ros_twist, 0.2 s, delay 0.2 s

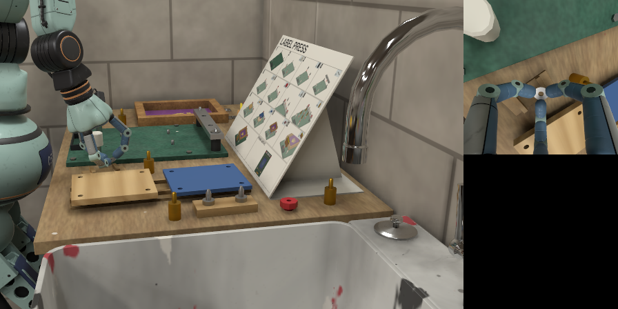R 220 -263 26, 34 7 -94, 65 -74 18, 17, tips 0 -17 132, 15 8 133, -14 8 133. Base. Camera 239 -1384 391, 20 93 -30, 98 -21 1

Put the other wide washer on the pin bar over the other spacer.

twist: {linear: {x: 0.145, y: 0.187, z: 0.036}, angular: {x: -0.04, y: 0.20, z: 0.01}}
gripper: {position: 0.002}
thumb: {thumb_x: 0.000, thumb_y: 0.000, thumb_z: 0.000}
index: {index_x: 0.000, index_y: 0.000, index_z: 0.000}
middle: {middle_x: 0.000, middle_y: 0.000, middle_z: 0.000}
cmd_vel: {linear: {x: 0.000, y: 0.000}, angular: {z: 0.00}}
